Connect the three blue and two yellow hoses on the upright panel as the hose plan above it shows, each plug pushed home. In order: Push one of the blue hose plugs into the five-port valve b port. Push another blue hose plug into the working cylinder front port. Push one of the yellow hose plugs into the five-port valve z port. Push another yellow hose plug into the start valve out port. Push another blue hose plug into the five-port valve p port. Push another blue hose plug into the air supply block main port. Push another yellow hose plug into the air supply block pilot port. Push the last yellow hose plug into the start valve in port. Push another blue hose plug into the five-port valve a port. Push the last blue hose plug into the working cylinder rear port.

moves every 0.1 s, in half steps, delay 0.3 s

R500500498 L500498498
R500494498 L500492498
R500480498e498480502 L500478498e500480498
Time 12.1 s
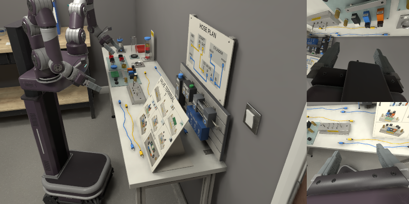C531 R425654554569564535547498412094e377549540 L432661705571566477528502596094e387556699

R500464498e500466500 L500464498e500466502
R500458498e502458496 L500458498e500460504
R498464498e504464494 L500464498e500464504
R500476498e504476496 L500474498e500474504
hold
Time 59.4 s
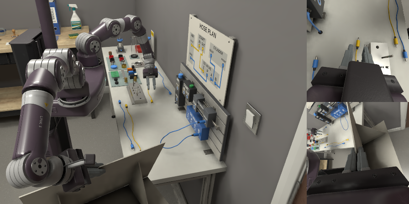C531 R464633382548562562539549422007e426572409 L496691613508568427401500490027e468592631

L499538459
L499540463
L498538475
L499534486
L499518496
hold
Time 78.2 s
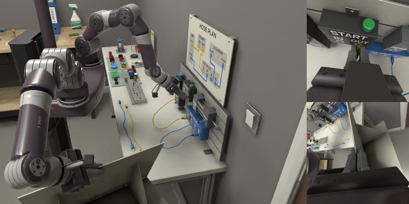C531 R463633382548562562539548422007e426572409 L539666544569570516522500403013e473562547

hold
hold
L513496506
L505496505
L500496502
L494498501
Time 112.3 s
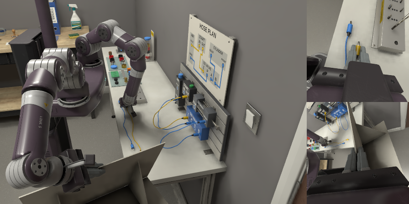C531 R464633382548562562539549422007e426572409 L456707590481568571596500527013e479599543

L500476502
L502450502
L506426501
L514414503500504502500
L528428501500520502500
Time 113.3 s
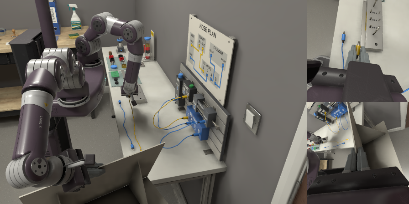C531 R464633382548562562539549422007e426572409 L463687589491569572599500512013e475579544

L566478494500550498500
L560480493500550500500
L561480491500552500500
L563480491500552498500
L563480491500550498500
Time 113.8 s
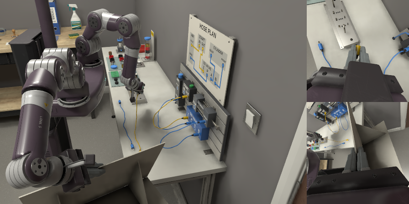C531 R464633382548562562539549422007e426572409 L481681587525569568594500466013e471572545

L561482491500550500500
L557482490498552500500
L555482490498552498500
L555482490500550498500
L559482490500546500500
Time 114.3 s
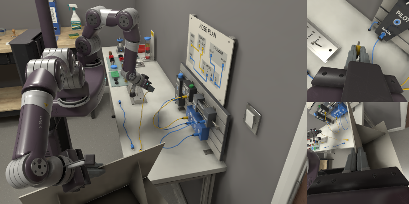C531 R464633382548562562539549422007e426572409 L498676584552569550568501427013e470567554

L562486493498540500500
L561492499498532500500
L554502506500518500500
L541510510
L523508508
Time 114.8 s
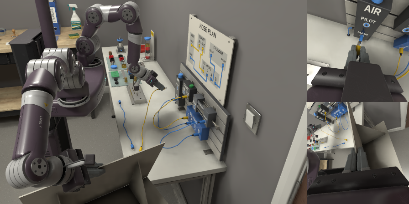C531 R464633382548562562539549422007e426572409 L513672580569569523531500405013e471563568

hold
hold
hold
hold
L507498505
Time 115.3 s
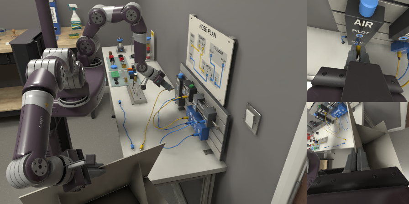C531 R464634382548562562539549422007e426572409 L523673581570569517524500403013e473565572

L517498507498500498500
L519498508
L515498507
L511496506
L511498506
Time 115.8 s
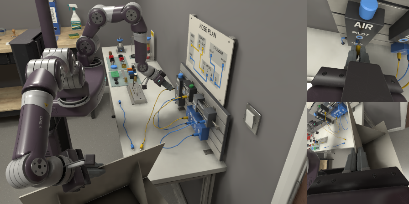C531 R464633382548562562539549422007e426572409 L525673582570569517524500403013e474565572

L511498506
L511498506
L511498506
L509500506500500498500
hold
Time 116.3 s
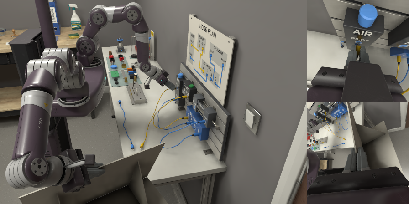C531 R464633382548562562539549422007e426572409 L528673582570569517524500403013e474565573

hold
hold
L511498506
L519498508
L525496509
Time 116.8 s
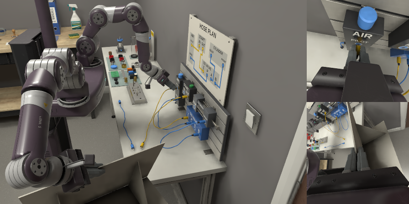C531 R464633382548562562539549422007e426572409 L529673583571569517523500403013e475566574

L528496511
L528496511
hold
hold
hold
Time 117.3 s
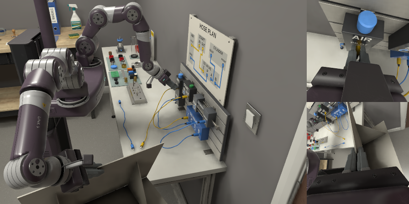C531 R463633382548562562539548422007e426572409 L530673583569570516523499403013e475565574

L513496506
L505498505
L500498502
L494500501
hold
L494498501500500500500
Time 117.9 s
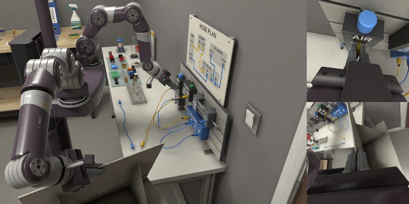C531 R464633382548562562539549422007e426572409 L530673583570570516523499403013e475565574

hold
hold
L495498503500500500514
L497500504
hold
L500498502
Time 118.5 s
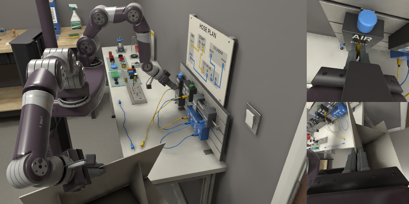C531 R464633382548562562539549422007e426572409 L530673583571569517524500403013e475566574

hold
hold
hold
hold
L480482498
